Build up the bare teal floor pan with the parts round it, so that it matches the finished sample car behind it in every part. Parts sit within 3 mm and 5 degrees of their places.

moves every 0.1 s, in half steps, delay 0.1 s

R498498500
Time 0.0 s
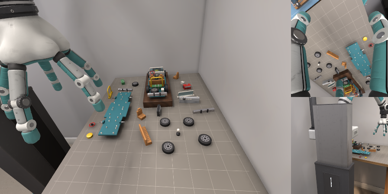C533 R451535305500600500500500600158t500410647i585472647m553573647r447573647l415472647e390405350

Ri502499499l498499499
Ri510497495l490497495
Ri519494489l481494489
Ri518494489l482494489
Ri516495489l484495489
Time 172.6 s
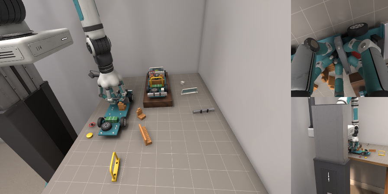C533 R453586382501600507597498523037t500473646i526492646m516521647r484520645l478493644e436423380

R518472500502498499500t500498500i502499500m501502500r499502501l497499501
R543464502506500493500t500495500i505498500m503504500r497505501l492497502
R568460506509502490500t500491500i508497500m505507500r495508501l489496502
R592454503511504488500t500490499i510497500m506509500r494510500l487495501
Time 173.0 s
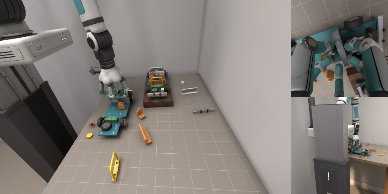C533 R458581382502600509597496523046t500466647i529491646m518524646r482523646l475492645e432420380

R602450502511508486500t500490499i511497500m507510500r493510500l487496501
R604444496510518484500t500490500i511496500m507510500r493510500l487496500
R598442493509528481500t500491500i511496500m507510500r493510500l488496500
R588444484507542481500t500491500i512496500m507510500r493510500l488496500
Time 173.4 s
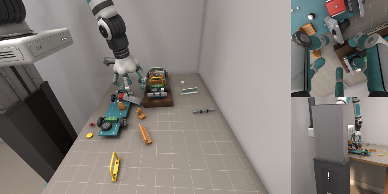C533 R479570383513598515598485515072t500454646i541487646m526535646r475534646l460487646e429417380

R577446477505554479500t500490500i512496500m507510500r493510500l488496500
R558456473503562480500t500489500i512496500m507510500r493510500l488496500
R538466470500564482500t500488500i511497500m507509500r493510500l489496500
R520474470500564484500t500488500i511497500m507509500r493510500l489496500
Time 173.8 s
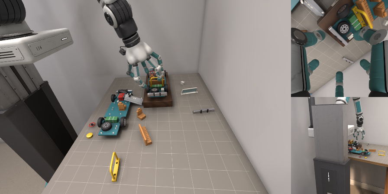C533 R497559379532594510593471477098t500443646i554482647m534546647r467546647l446482646e425413380

R508480467499564485500t500489500i511497500m507509500r493510500l489496500
R496486466497564487500t500492500i509497500m505507500l491497500
R486490466495564488500r497504500
R476494463494564490500
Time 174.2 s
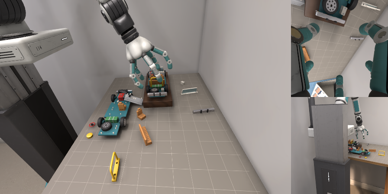C533 R500555371543590491568461437126t500429646i567478647m542557647r459557647l433478647e422411383

R468498462494564490500
R456506461492564492500
R444510460489564493500
R432514457486564497500
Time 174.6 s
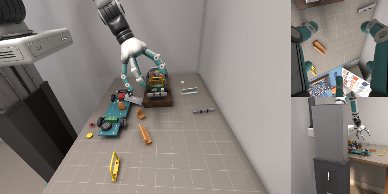C533 R493555362538586467528455415129t500427646i569478647m543558647r457559647l431477647e422411386

R422520455486564499500
R410526456487560503500
R402530456486556505500
R397534459487550509500
